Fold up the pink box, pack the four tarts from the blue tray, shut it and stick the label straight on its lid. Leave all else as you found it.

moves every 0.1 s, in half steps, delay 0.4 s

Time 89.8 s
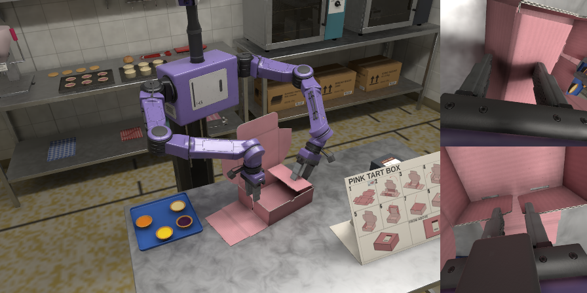C533 R516732518500600499555499417033e433664522 L565732541457586471429448452060e584657636

hold
hold
R499496498500500500515e500504500
R499476498e496494497
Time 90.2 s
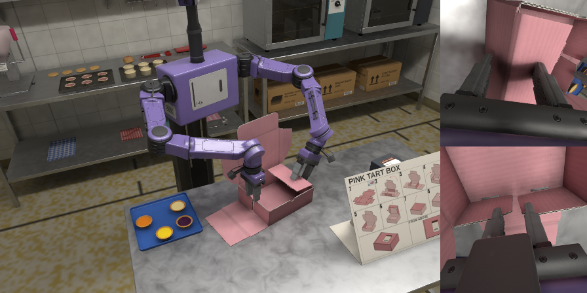C533 R516732518500600500556500417032e433664522 L565732541457586471429448452060e584657636

R501474497
R501480497500500500500
R496500497
R492512493
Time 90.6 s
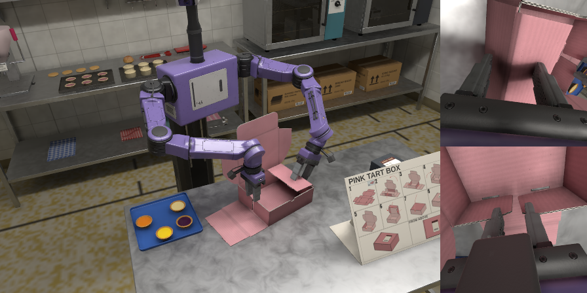C533 R516732518500600500556500417034e433664522 L565732541457586471429448452060e584657636

R494520492
R496518495
R497520499
R499522498
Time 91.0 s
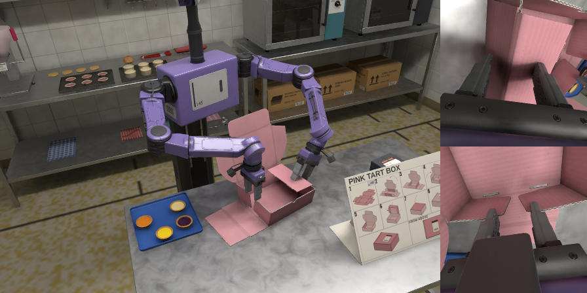C533 R516729517500600500556500417047e433663522 L565732541457586471429448452060e584657636

R499524498
R499526498501500502494
R500526500
R502524499500500500496
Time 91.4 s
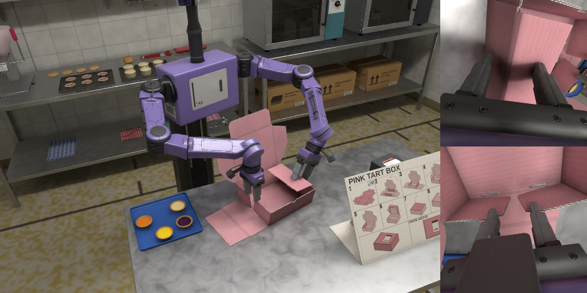C533 R515731517500600500556500417046e432663522 L565732541457586471429448452060e584657636

R503524501
R503522501
R501522502501500502500
R500522500
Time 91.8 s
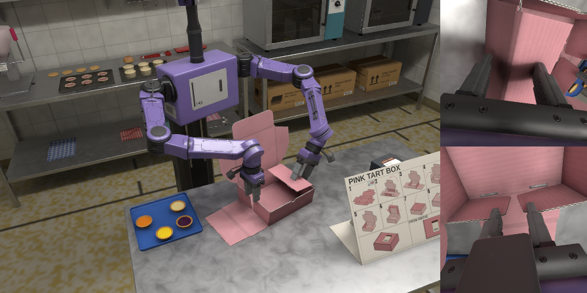C533 R515732517500600500556500417032e433664522 L564732541457586471429448452060e584657636

hold
hold
R499498498501500502528e498502501
R499476498e495492498
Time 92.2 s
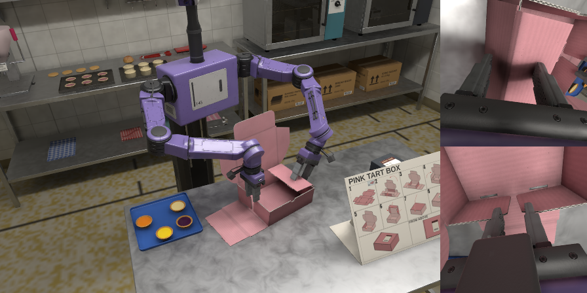C533 R516732517500600499555499417032e433664522 L565732541457586471429448452060e584657636

R501474497
R502480499
R494494505
R489504510
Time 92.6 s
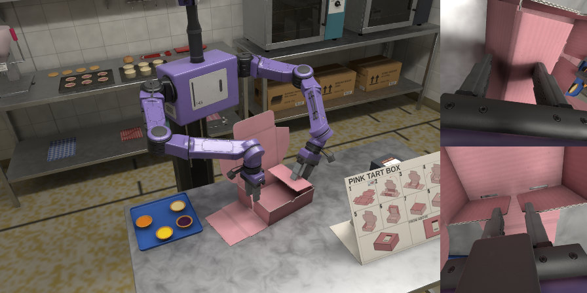C533 R515731517499600500556500417034e433664522 L565732541457586471429448452060e584657636

R491512509
R494516505
R499516503
R499516503
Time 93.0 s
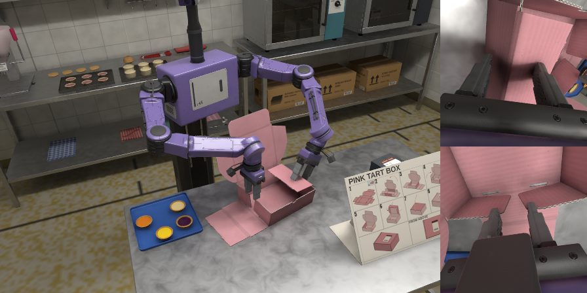C533 R515729517500600500556500417055e433662522 L565732541457586471429448452060e584657636

R499518503
R499520503500500500494
R499520503
R501520502500500500494
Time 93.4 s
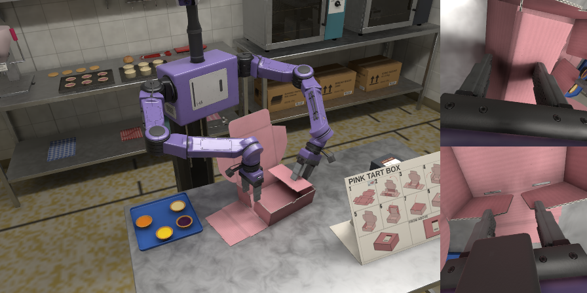C533 R514730518500600500555500417059e432663522 L565732541457586471429448452060e584657636

R499522503
R501520502500500500494
R499522503
R501522502500500500495
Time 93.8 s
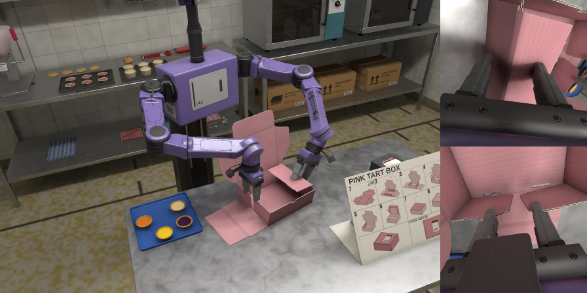C533 R514731518500600500555500417046e432663522 L565732541457586471429448452060e584657636

hold
R500522500
hold
hold
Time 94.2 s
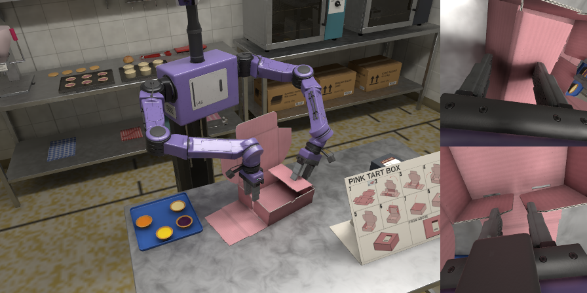C533 R515732518500600500555500417033e432663522 L565732541457586471429448452060e584657636

hold
R498522501507500506500
R496524502512500507497
R496526502516500510500
R496526502517500512500e522518509
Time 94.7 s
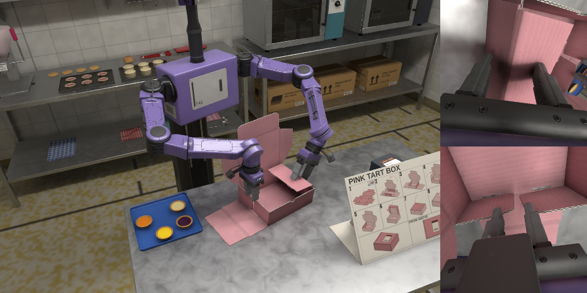C533 R515732518500600499555499417032e432664522 L565732541457586471429448452060e584657636

R496526502517498512500
R496528502517498512497
hold
hold
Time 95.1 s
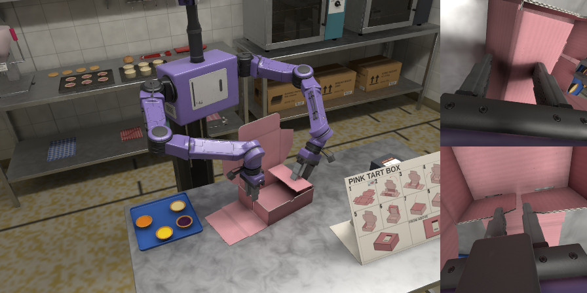C533 R515733519497600505555505417027e434664522 L565732541457586471429448452060e584657636

R497522499501500502500
hold
hold
R503502496500500500500
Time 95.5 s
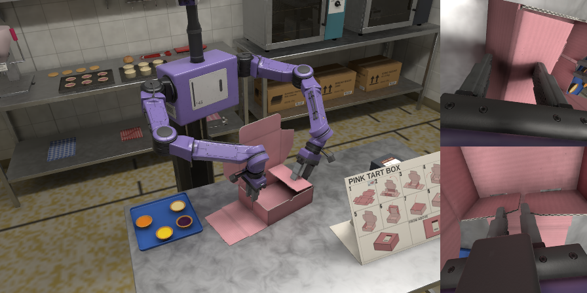C533 R515734519491599514555517418022e438665524 L565732541457586471429448452060e584657636

hold
hold
hold
hold
R502502499500500500500
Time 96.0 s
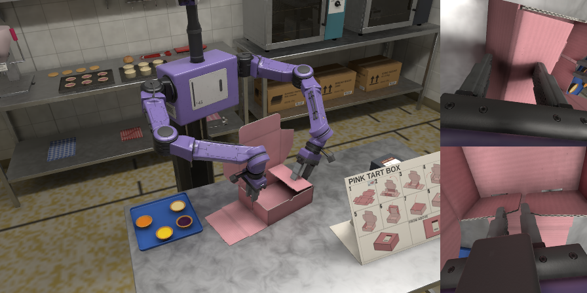C533 R515733519491598515555518418023e438665524 L565732541457586471429448452060e584657636

hold
hold
R501502497
L501504497500500500500
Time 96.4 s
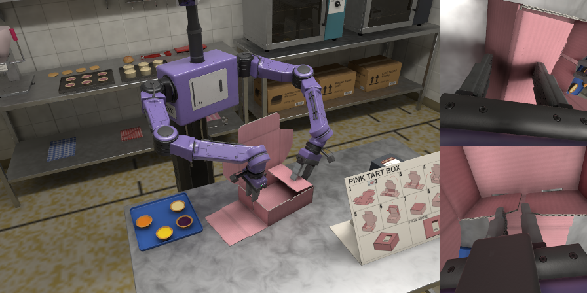C533 R515733519491598515555518418024e438665524 L565732541457586471429448452060e584657636

R502500499
hold
L502502499
R500502500
R500502500500500500503
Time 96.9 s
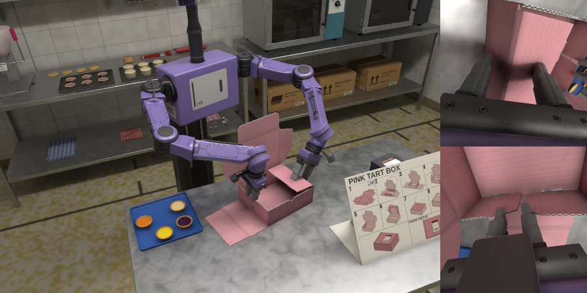C533 R515733519491598515555518418024e438665524 L565732541457586471429448452060e584657636

L499506494501502497500
L493514486504504494503
L491522480511506486500
L489524481517504474500
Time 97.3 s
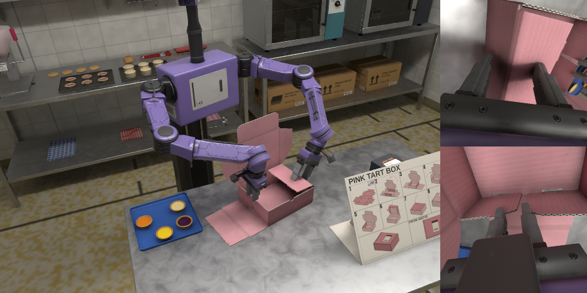C533 R515733519491598515555518418024e439664524 L565732541457586471429448452060e584657636

L492526488523502465500
L495526494525500459497
L499528498526500457500
L505530502526500457491
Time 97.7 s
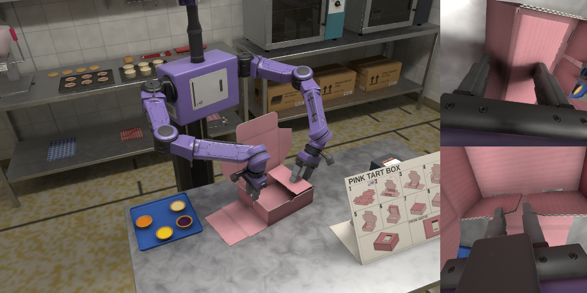C533 R515732519491598515555518418027e438664524 L564734539460588475426453453063e582657632

L509532505520500459500
L509536505511498464494
L511534504501498469500e485498483
L511530504492500477491e500498500
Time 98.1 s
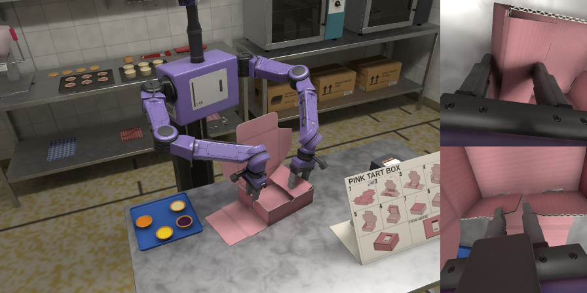C533 R515732519491598515555518418027e439664524 L563738538482598489417478448052e577652623

L512522506483500484500
L510514506481500487492
L512504506481500487500
L510498506481500487492
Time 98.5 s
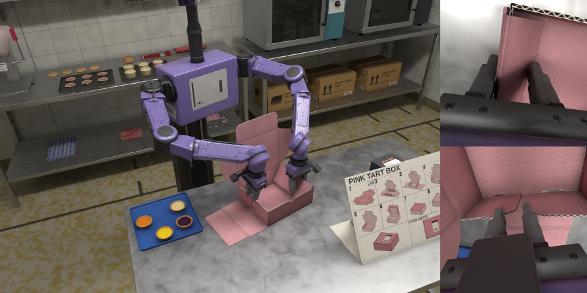C533 R515732519491598515555518418027e438664524 L565744539502600495416499446037e571649616

L512496507481500487500
L510492506478500486490
L508496503481500487490
L503502501
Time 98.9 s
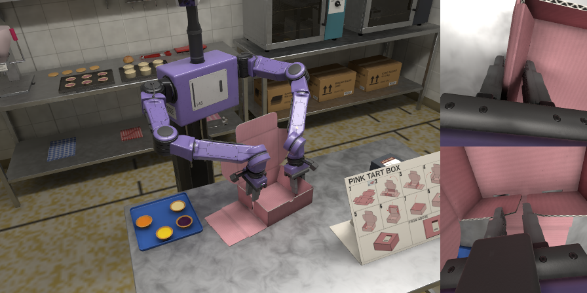C533 R515732519491598515555518418027e438665524 L566746540511598482416500446024e574646619

L502512499496500495492
L502518499498502496492
L500520500
R502500499 L500500500500500500500
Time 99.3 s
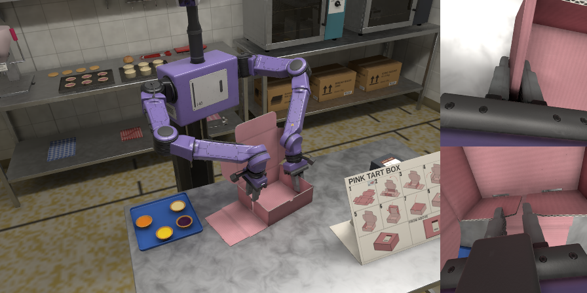C533 R515732519491598515555518418027e438665524 L567745541517594472416499446016e576643621

hold
hold
hold
L498500501503500501510
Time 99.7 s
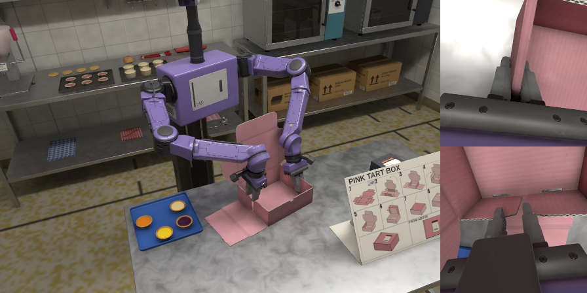C533 R515732519491598515555517418027e438665524 L568745541518594470416499446013e576643621

L498500501501500502503
R500502500
R498512501 L501512502501502502500
R495526503497500499500 L497524504
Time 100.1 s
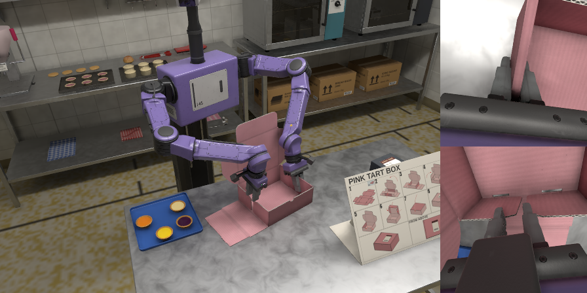C533 R515732519491598515555518418027e439664524 L568745541518594471416500446018e575642621

R492530502 L498534505
L500538504504502498500
L502536504
L504538503
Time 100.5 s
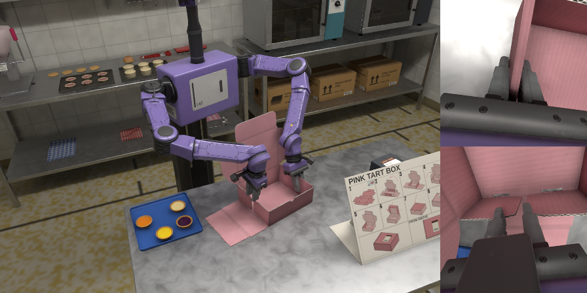C533 R515732519491598515555517418027e438664524 L567745541517594471416499446017e576642621

R497528504 L504538503
L504536500497502499492
L504534500497502499491
L504532498496504497493e504522505
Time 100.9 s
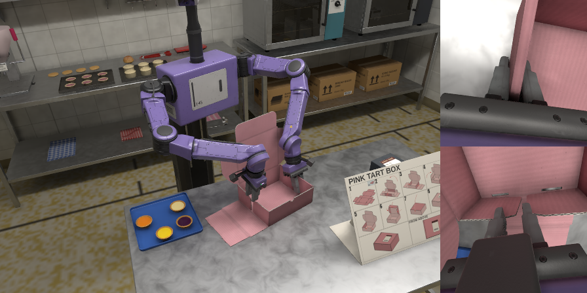C533 R515733519492599514555516418025e438664524 L567748542517595473416500446017e575644620

L502522499496504497493e504514505
L501510497496504497494
L501506497495504498494
hold
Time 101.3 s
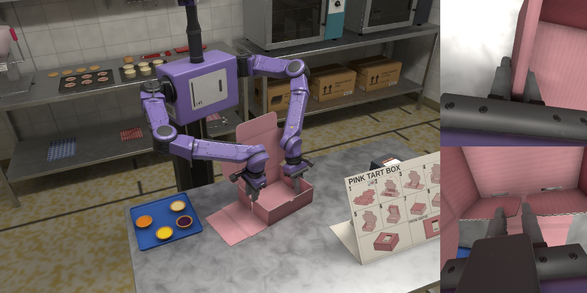C533 R514733519491599513555516418025e438664524 L567748542517595474416500445013e575644620

hold
hold
hold
hold
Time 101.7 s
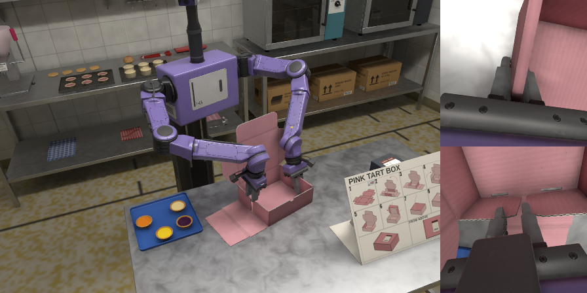C533 R515733519491599514555516418025e438664524 L567748542517595474416500446013e575645620

L500506496495502498507
L503512496
L503518496
L504524498
L505528497
L506532499
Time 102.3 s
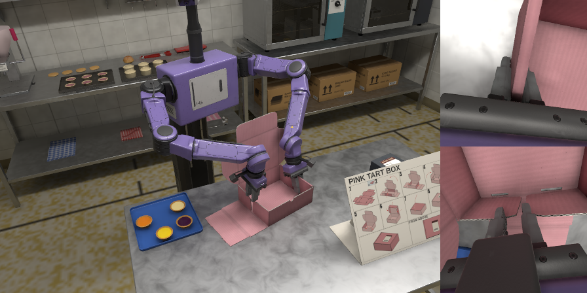C533 R515733519491599514555516418025e438664524 L567748542517595474416500446013e575645620

L507534501
L509534500
hold
L509536500496504497507
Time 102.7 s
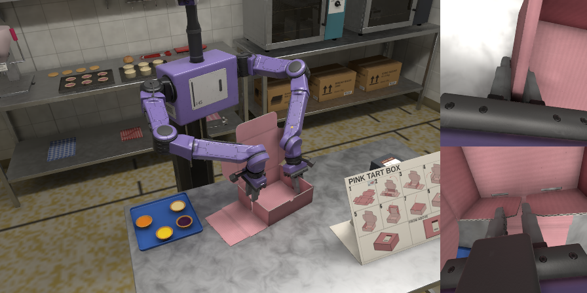C533 R514733519491599514555516418025e438664524 L567748542517595474416500446013e575645620

hold
hold
L509534500495504498510
L509534500495504498504
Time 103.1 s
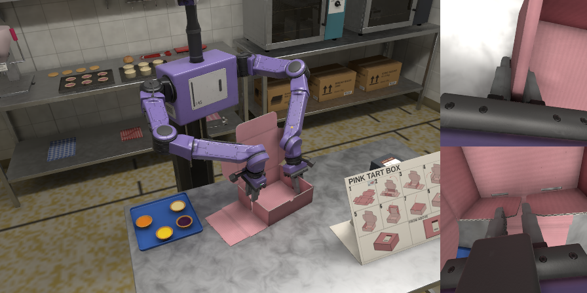C533 R514733519492599514555516418025e438664524 L567748542517595474416500446014e575645620

L511530499493502494497
L511528499
L511526499
L511528499493502494497
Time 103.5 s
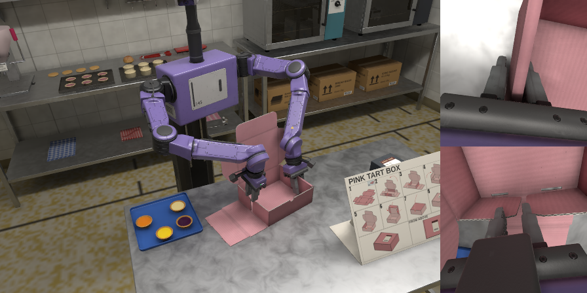C533 R514733519492599514555516418025e438664524 L567749542515596475416499446023e575645620

L511532499
L511534499
L511534499492502493497
hold
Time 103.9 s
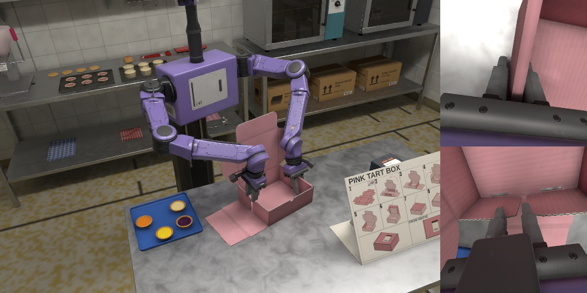C533 R514733519491599514555516418025e438664524 L567749542515596475416499446018e575645620

L511534499492502493497
hold
hold
hold
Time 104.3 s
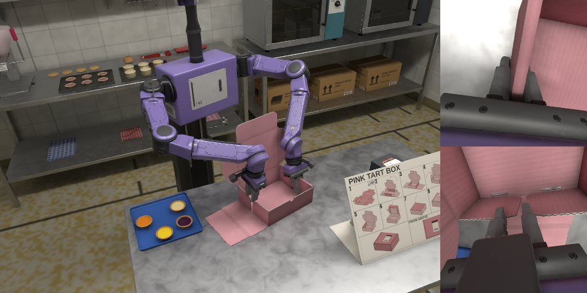C533 R514733519492599513555516418025e438664524 L567749542515596475416500446015e575645620

hold
L510534498490502494500
hold
hold
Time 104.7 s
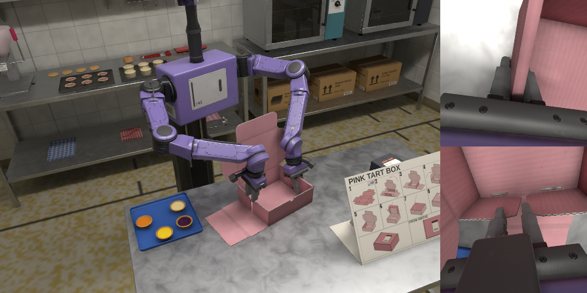C533 R514733519491599513555516418025e438664524 L567749543515596476416500446014e575645620

R499512503503500501510 L511530495490502494493
R498498501 L512526492490502494493
R500502500 L512526492490502494493
R504500498e493504499
R505484496499488498500e496498497
R504466494499474498500e494490496
R498450487498458496500e490480494
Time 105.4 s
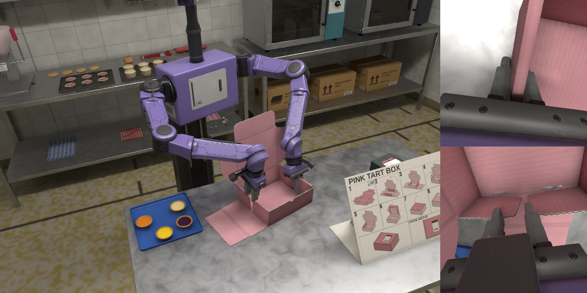C533 R514732519491599514555517418034e438664523 L567749543515596476416500446013e575645620

R494448478499448494500e488482493
R483460459499442494500e477490493
R475480443499438494500
R464500429499438494500
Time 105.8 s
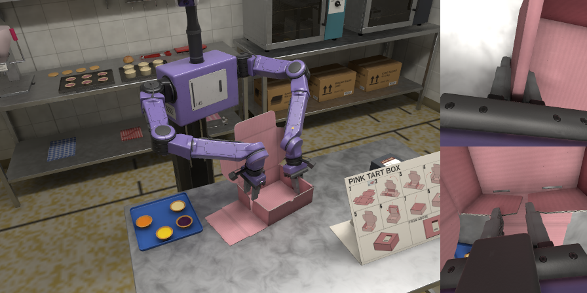C533 R514728519491599513562516424035e437662523 L567749543515596476416499446013e575646620

R460510421499438494465
R453520420497438495500e454518497
R450526428497438493500e453526498
R444536438497438493500e445528500
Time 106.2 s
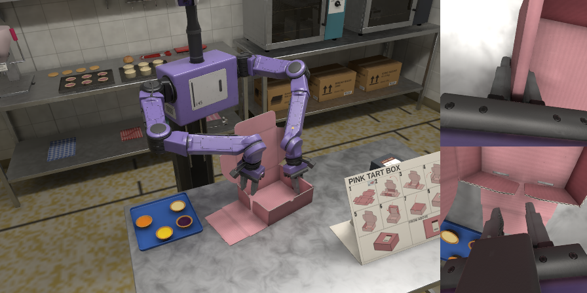C533 R511721514491599509583512445035e434661522 L567749543515596476416499446013e575645620

R438540445498438492500e439528502
R434546449499436494500e436528506
R431548453499436494500
R432548455497438495500
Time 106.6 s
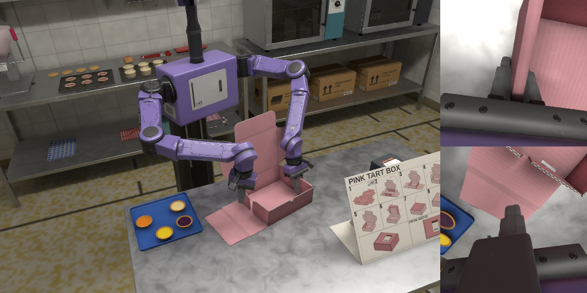C533 R503723501493600505597508479000e427664521 L567749543515596476416499446013e575646620

R435550456497440493500
R441560459497444495500
R451570466499452494500e462526514
R468574475500468496500e482530513
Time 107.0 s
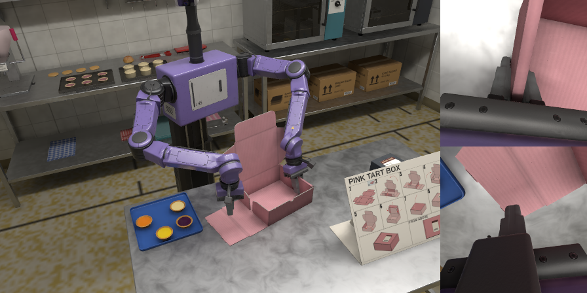C533 R491730493496600502599504516000e416668522 L567749543515596476416499446013e575646620

R484570485
R497548495
R503526496
hold
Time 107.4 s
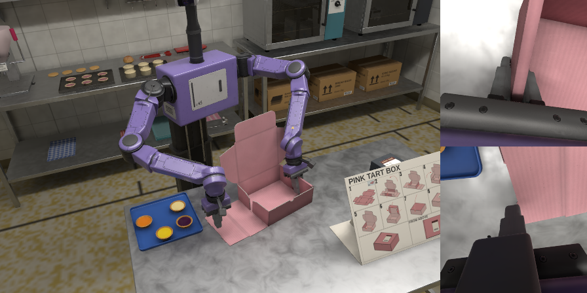C533 R480739486500600500588500548000e407671523 L567749543515596476416500446013e575646620

hold
hold
R505504497
hold
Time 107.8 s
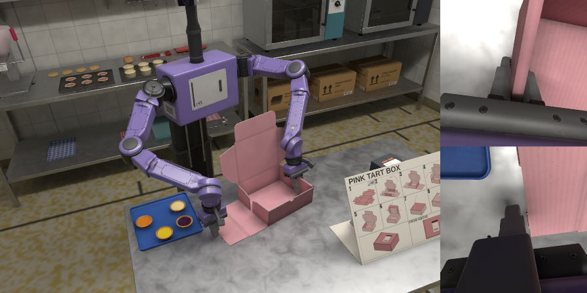C533 R477748485501600500584499554000e406675525 L567749543515596476416499446013e575645620

R507506497
R509506496501500502500
hold
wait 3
R507510492
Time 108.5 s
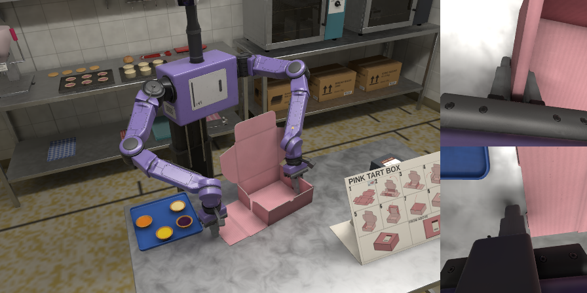C533 R478748485501600500584499554000e407675525 L567749543515596476416500446013e575645620

R508518489500498500500
R508522489
R506520493
R504516494
R503514496
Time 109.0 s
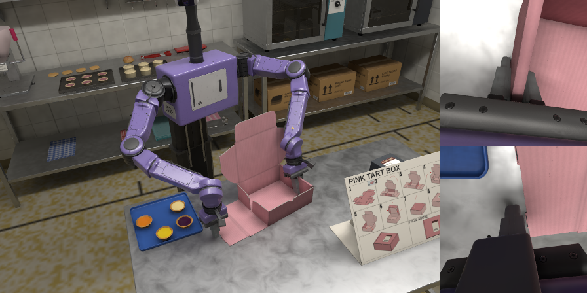C533 R478749485501600500584499554000e408675525 L567749543515596476416500446013e575645620

R506510499
R512506501
R514506502
R515506504
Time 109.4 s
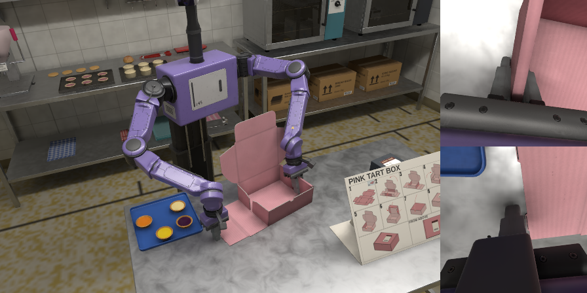C533 R479751484501600500584499555000e409676525 L567749543515596475416499446013e575645620

R516506506
R518504505
R518504505
R517504503
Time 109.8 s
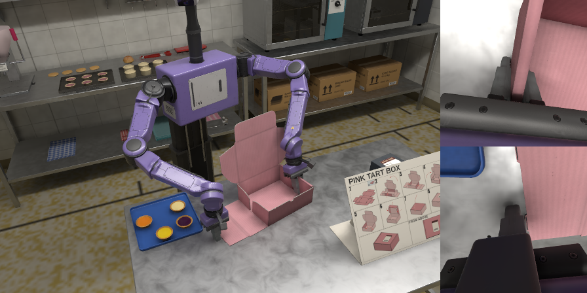C533 R479752484500600500584500555000e410676525 L567749543515596476416500446013e575645620

R518500505505500496500
R518496505506500490500
R518490505512500483500e482506504
R518484505516498477500
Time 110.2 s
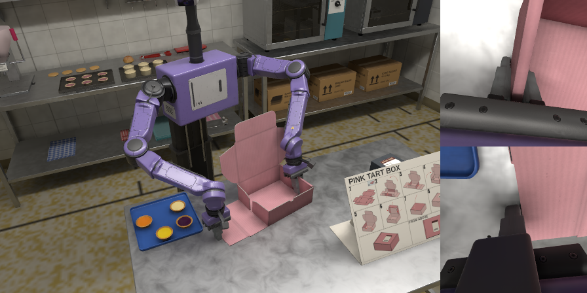C533 R480752485500600500584500554000e411676525 L567749543515596476416500446013e575645620

R519480507519498471500
R520476508523498465500
R525472510526498461500
R529470515526498461500
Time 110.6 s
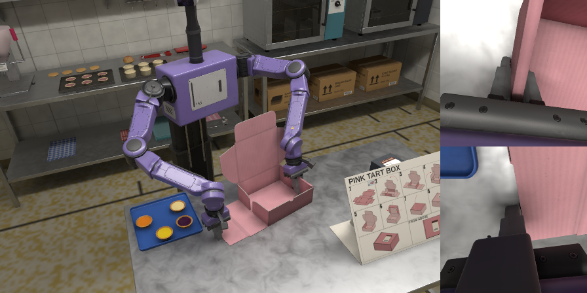C533 R480751485503600502584496554000e409676525 L567749543516596476416500446013e575645620

R537472518523498465500
R544476523518500474500e494510507
R552478531506498493500e511504499
R558482534493498512500e525496492
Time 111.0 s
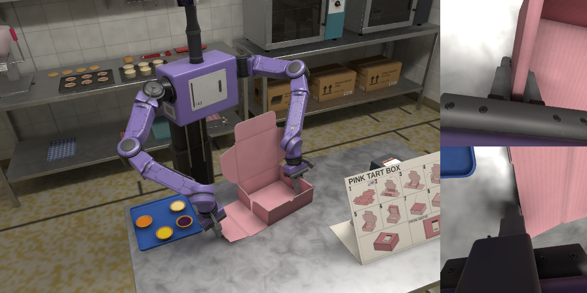C533 R481747485521597513581475552000e404676526 L567749543516596476416500446013e575646620

R565486540487498524500e539492488
R572494543487498524500e549494488
R565502535488498521500e551500491
R553504528492498515500
